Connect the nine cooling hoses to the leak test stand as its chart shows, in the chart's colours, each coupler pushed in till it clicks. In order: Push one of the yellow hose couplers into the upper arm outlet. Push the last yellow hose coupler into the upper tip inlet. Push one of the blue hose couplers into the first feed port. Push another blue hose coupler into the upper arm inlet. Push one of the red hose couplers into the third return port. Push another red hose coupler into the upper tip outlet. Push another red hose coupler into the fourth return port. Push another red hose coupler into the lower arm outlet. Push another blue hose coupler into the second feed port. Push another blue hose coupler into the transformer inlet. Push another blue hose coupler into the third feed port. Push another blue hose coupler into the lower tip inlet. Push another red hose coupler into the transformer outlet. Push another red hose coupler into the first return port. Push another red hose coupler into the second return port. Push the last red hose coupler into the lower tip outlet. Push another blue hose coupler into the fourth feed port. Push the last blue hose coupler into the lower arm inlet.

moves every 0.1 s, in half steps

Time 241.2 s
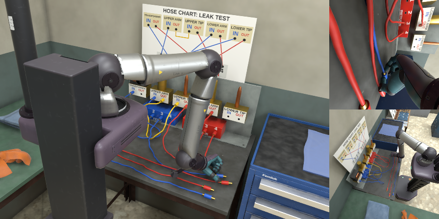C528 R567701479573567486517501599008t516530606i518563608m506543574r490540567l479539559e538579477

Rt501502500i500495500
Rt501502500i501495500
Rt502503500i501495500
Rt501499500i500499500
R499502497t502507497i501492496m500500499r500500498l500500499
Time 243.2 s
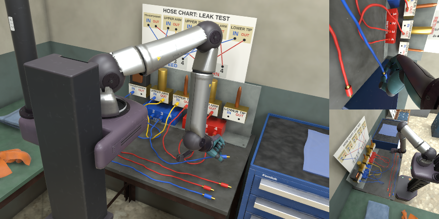C528 R567679483574567497501503600004t517533607i518559609m506544563r490541556l478541551e535556477

R512450573491450501500t502517490i504483489
R514468579490448503500t502518489i504481488r500501500
R515478581490448503500t502520488i504480486
R515482581490448503500
R515484581490448503500i504480486
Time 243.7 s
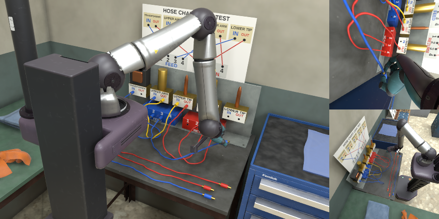C528 R570672500570568520464509593004t517533607i519559609m506545562r490543556l478542551e530548481

R517484582491448501500
R517484582491448501500
R516486584489448500500
R516486584488448502500t502518490i504482488
R516486584488448502500t502516491i504483489
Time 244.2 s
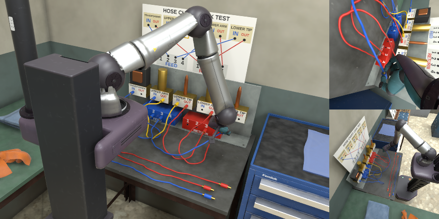C528 R573670516561571537437514577004t517533607i518559609m506545562r490543556l478542551e527547485

R518486585490450503500t501514493i503486491
R519488587490450503500t501512493i503487492r500501499
R522494591490452503500t501510495i503489494
R523502593491456501500
R523510584493464502500t501509496i499489494
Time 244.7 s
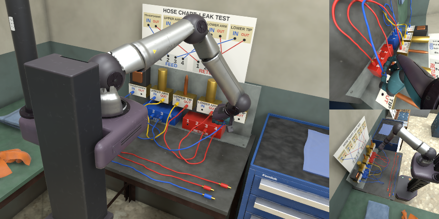C528 R578669535544575550414517549003t517533606i522558609m506545562r490544555l478542550e525554491

R520514568496476500500
R516514547
R511512532500494500500
R506508517
hold
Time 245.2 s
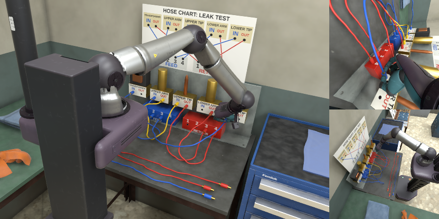C528 R581672544539576553411518541004t517533607i519559610m506545562r490544555l478542550e525563494

R501502503
hold
hold
R498498499
hold
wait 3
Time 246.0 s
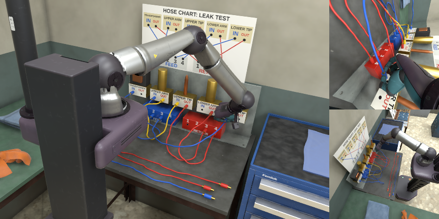C528 R581672544539575553411518541004t517533606i519558610m506545562r490544555l478542550e526564494

R503496503505498498500
R506494507510498497500
R507496509510498497500
hold
R502498507503498499500
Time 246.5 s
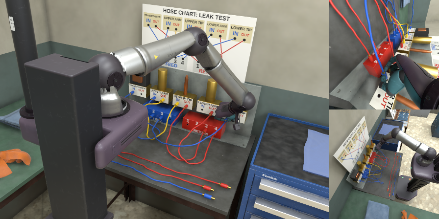C528 R582672546540573556410517541003t517533606i519558610m506545562r490544555l478542550e527565493

R502498507
R503498508
R503498508
R503498508
R502498507
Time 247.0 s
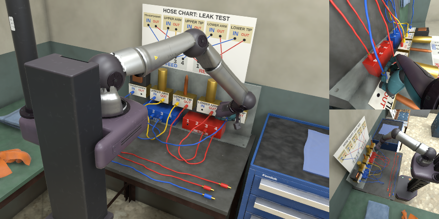C528 R583672547539573556410517540003t517533606i519559610m506545562r490544555l478542550e527566493

hold
Rt502509496i502488492r500499500
Rt502511495i502486491
Rt502513493i503484489
Rt502515492i502483488
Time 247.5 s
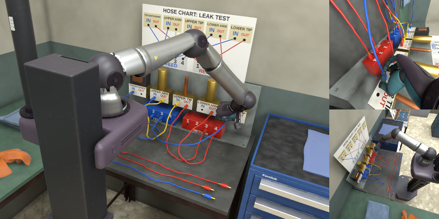C528 R583672548539573556410517541004t518533606i519558609m506545562r490543556l478542550e527567493

Rt502517491i502482487
Rt502519490i504480486
Rt502519489
hold
hold
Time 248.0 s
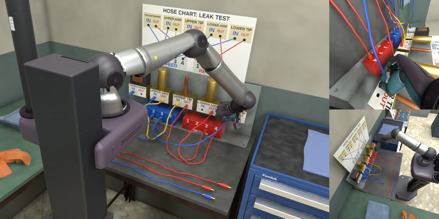C528 R583672548539573557410517540004t518533607i519558609m506545562r490543556l478542550e527567493

R500496500t501521488i504479485
R504496506503498499500t502524484i505476481
R507496514503494499500t502525484i505475480
R510496519505490498500
R512494520505488498500
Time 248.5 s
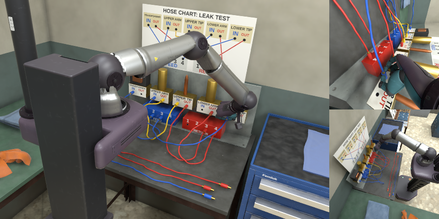C528 R584672549538572559409517538004t518533607i519559609m506545562r490543556l478542550e527568493

R510494517505488498500
R512492520505488498500
R510494519501488498500
R510492519497490501500t502525483i505475481
R506494517493492502500
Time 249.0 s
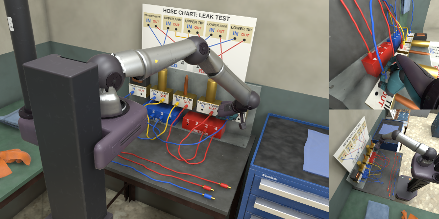C528 R584671550533572561406517531004t520533606i519559609m506545562r490543556l478542550e528572492

R505494519493496502500
R503496519491500501500
R504496517491500501500
R504496512490502503500
R505496515490502503500
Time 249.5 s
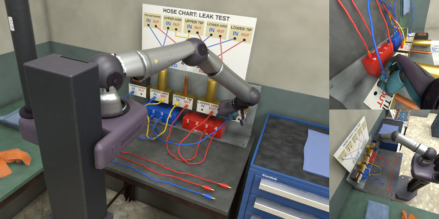C528 R584672551531576557406517529003t523534606i518558608m506545562r490543556l478542550e528574493

hold
hold
hold
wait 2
R499498502500502500500t498516491i503484491
R499496502501504498500t500503499i501497499
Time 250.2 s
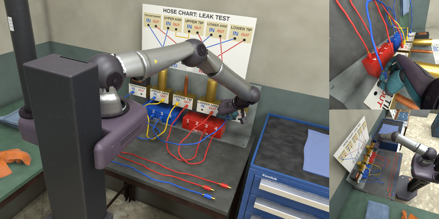C528 R584672551531578555406517529003t523534606i519558608m506545562r490543556l478542550e527575493

R498496499t500498500i500501500
R497496497503506499500t500496500i499504500
Rt498492500i498509500m500499502r500499502l500499501
R495494491t496491500i499509499m500499506l501497503
R490482481500506500500t495496500i499506499m500499509r500499505l500499504
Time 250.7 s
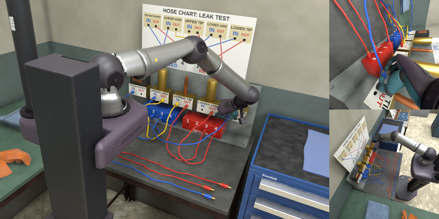C528 R584671551533577555407517532014t522526606i517566608m506544565r490542557l478540552e527572494

R485464466499510502500t496500500i500501500m500499507l500499503
R477446439501524503500m500500506r500499507l500500506
R470440413502538505500
R468450395503550508500r500499504
R469466387505558509500
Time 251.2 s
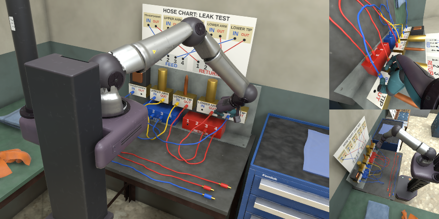C528 R581663540540577549413515547015t518526606i517568608m506544574r490541565l478539559e524555493

R474484386505564510500
R477496390505566510500
R481502391503568510500r500500501
R482504394503568510500
R482504394503568510500
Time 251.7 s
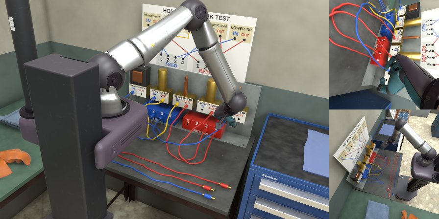C528 R577661518553579531441508580015t518526606i517567608m506544574r490540566l478539559e523541487

R484504393505568510500
R484504393505568509500
R486502393505568509500
R484504395503568508500
R486504393503568510500
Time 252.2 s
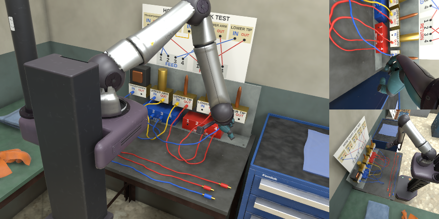C528 R574662497557582508482502598015t518526606i517567608m506544574r490540566l478539559e524536481

R485504395503568510500
R486506393505566510500
R487516392505568509500
R486532393505566509500
R486570404504556506500
